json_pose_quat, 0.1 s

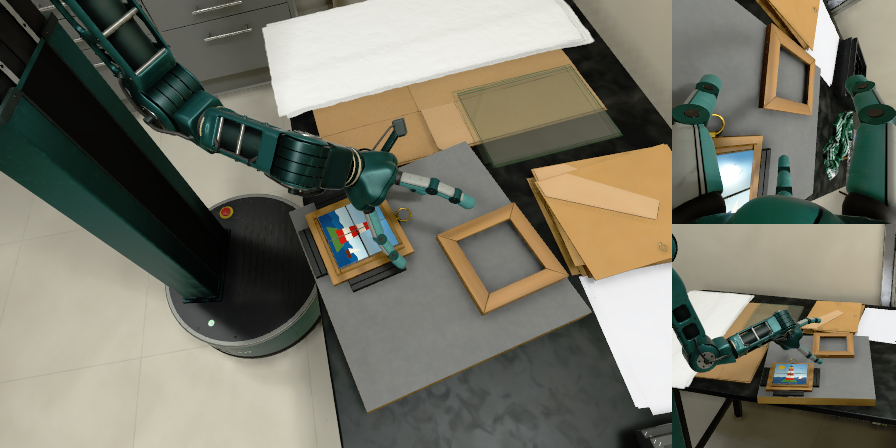R 523 -197 108, 74 -29 -61, -1 -91 42, 148, tips 0 -85 153, 73 42 153, -73 42 153. Base. Camera 449 -520 696, -11 48 -87, 99 -1 -13
{"arm": {"position": [0.523, -0.197, 0.108], "rotation": [0.199, 0.893, 0.084, 0.395], "gripper": 0.148, "thumb": [0.000, -0.085, 0.153], "index": [0.073, 0.042, 0.153], "middle": [-0.073, 0.042, 0.153]}, "base": [0.000, 0.000, 0.000]}

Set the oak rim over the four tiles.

{"arm": {"position": [0.549, -0.213, 0.109], "rotation": [0.225, 0.898, 0.007, 0.379]}}
